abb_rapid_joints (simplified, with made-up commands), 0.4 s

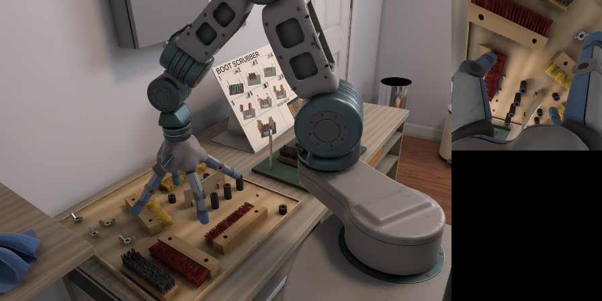R joints 28 -49 15 127 1 38 45, 494 22 89, 0 -2 -100, 91 -43 1, 152, tips 0 -85 157, 124 0 138, 0 86 157, -124 0 138. Torso joints 579. Base. Camera -45 499 584, 58 -67 -47, -78 -62 -8
MoveAbsJ [28.2,-48.7,15.0,127.0,1.4,38.5,44.8], v10, fine, tool0;
g_MoveTo 151.8;
Set_thumb [0.0,-85.2,157.3];
Set_index [123.8,0.0,138.4];
Set_middle [0.0,85.5,157.3];
Set_ring [-123.8,0.0,138.3];
Set_torso [578.9];
Set_base [0.0,0.0,0.0];

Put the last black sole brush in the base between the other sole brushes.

MoveAbsJ [18.0,-53.4,15.9,126.4,0.5,38.1,47.3], v300, fine, tool0;
g_MoveTo 152.2;
Set_thumb [0.0,-85.5,157.3];
Set_index [123.5,0.0,138.0];
Set_middle [0.0,85.6,157.0];
Set_ring [-123.8,0.0,138.5];
